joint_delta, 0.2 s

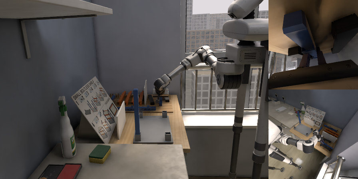R joints 85 107 -116 115 -124 85 -51, 600 -405 26, -2 -71 -70, 100 -3 0, 22. Torso joints 673. Base. Camera 599 1184 579, 12 -95 -28, -99 -11 -5

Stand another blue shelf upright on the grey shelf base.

R503508508503508501496489
